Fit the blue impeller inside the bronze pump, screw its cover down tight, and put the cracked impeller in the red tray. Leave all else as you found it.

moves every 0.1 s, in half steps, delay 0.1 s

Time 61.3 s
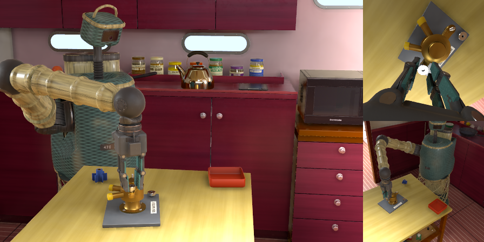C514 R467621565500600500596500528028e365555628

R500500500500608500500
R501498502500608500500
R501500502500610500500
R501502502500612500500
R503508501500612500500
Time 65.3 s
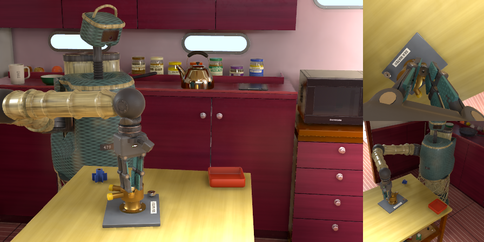C514 R467622564500600500420500440021e359578618

R503500501500478500500
hold
hold
R500500500500500500500
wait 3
R503500501500528500510
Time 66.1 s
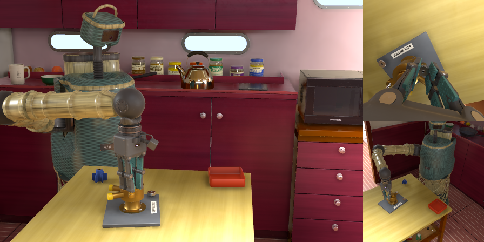C514 R467621564500600500436500423021e359579618

R504500502500562500506
R501498502500584500500e501472509
R501496502500596500500
R500494500499602498500
R500496500500604500500
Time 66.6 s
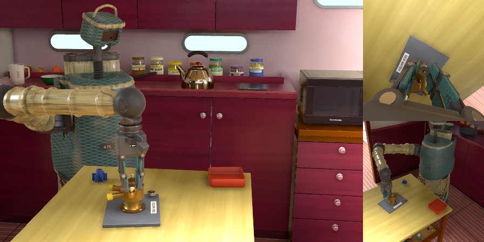C514 R467621565500600500402500480027e360575619

R498496501500604500500
R501498502500604500500
R501498502500602500500
R500500500500602500500
R501502502499604498500
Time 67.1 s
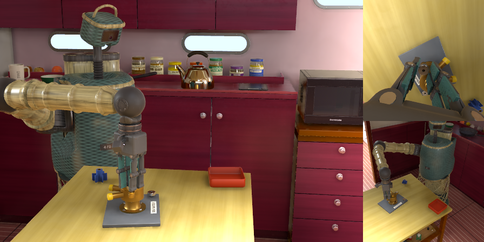C514 R466621564500600500427500569027e360569621

R501500502499606498500
R500496500500608500500
R500498500500608500500
R500500500500608500500
R500500500500606500500
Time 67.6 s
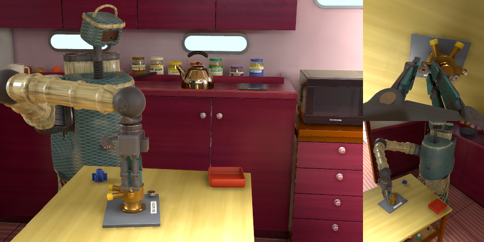C514 R467621564500600500508500600027e362563624

R500498500500606500500
R501498502499608498500
R501500502499608498500
R500500500500610500500
R500500500500610500500
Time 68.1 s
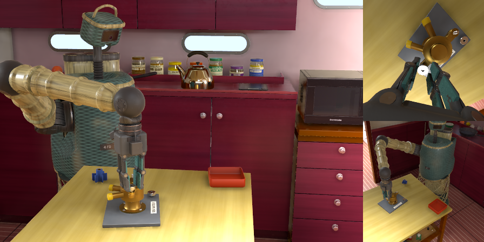C514 R467621564500600500593500538027e364556627

R501498502500608500500e517464522
R501496502500608500500
R500496500500608500500
R500502500500608500500
R500502500499612498500
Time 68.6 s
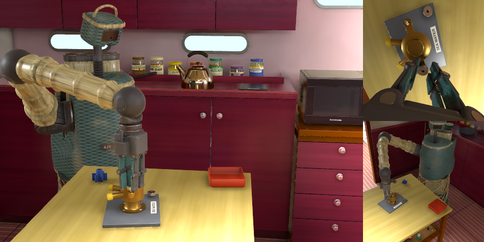C514 R467621564500600500581500441027e368548633

R502502503500612500500
R501500502500612500500
R500502500500606500500
R500500500500590500500
R500500500500550500488
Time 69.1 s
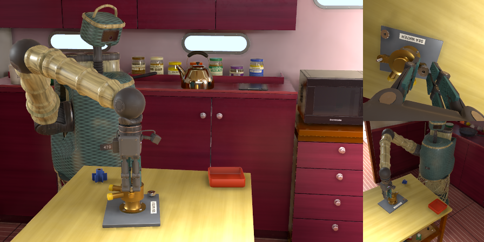C514 R467622565500600500494500400027e375540639

R500500500500490500500
R500500500500436500500
R501500502500404500500
R503500501500390500500
R503500501500384500493
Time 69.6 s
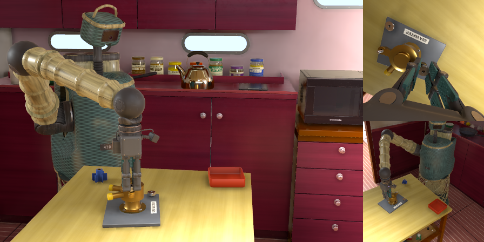C514 R467622565500600500520500402021e373542637

R503500501500384500504
R503500501500386500500
R503500501500390500500
R503500501500390500500e483528482
R503500501500390500500
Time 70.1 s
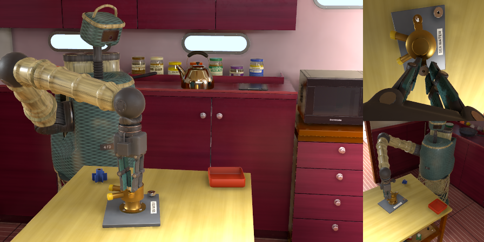C514 R466621565500600499597500477021e367550631

R503500501500390500500
R503500501500390500500
R503500501500390500500
R503500501500390500500
R503500501500390500500
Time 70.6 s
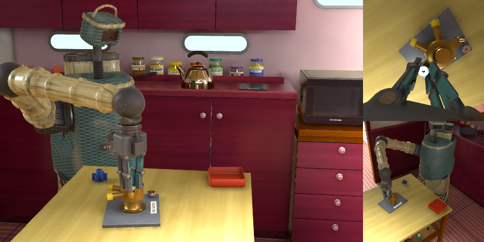C514 R466621565500600499578500563021e363558627

R503500501500390500500
R503500501500390500500
R503500501500390500500
R503500501500390500500
R504502502500392500500
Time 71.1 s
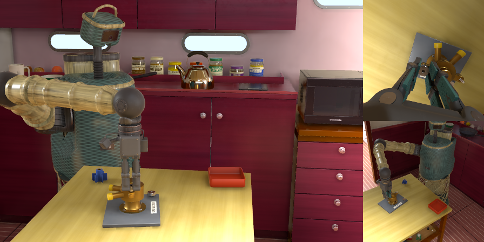C514 R466621564500600499479501598021e361565623

R504502502500394500500
R503502501500396500500
R503502501500394500500
R503502501500394500500
R504502502501394502500
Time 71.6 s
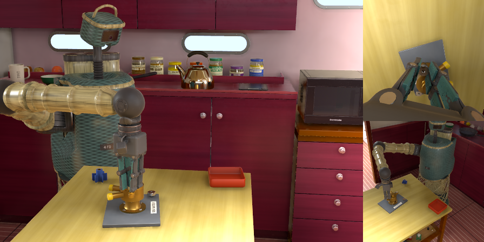C514 R466621564500600499407501538021e360571621

R504502502501396502500
R504502502500394500500
R504502502500394500500e499528491
R503502501500406500500
R503502501500420500500
